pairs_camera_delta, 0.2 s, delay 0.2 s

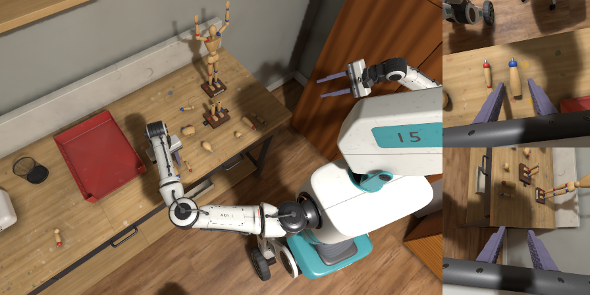R 416 -245 1060, -66 7 75, -34 -91 -22, 50. L -211 81 1102, 4 54 84, -82 50 -28, 53. Base. Camera 1040, 2 -47 -88

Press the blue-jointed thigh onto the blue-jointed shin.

R: position x=+0 y=+0 z=+0 | L: position x=+1 y=+4 z=+7 grip=-53 | base forward=+0 left=+0 turn_left=+0.0
